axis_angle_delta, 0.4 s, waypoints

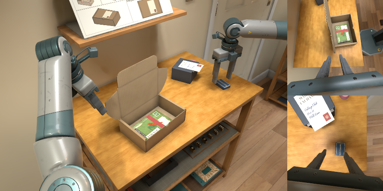R 548 -452 59, 0 -3 -100, -43 -90 2, 74. L 721 157 181, -2 -34 -94, -100 8 -1, 36. Base. Camera 224 455 668, 54 -57 -62, -74 -67 -3

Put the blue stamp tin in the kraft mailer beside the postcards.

right position: -0.5 -2.9 -0.5; rotation: 0.32 0.00 0.95 5.0
left position: 0.0 0.0 0.0
base: 0.0 0.0 0.0
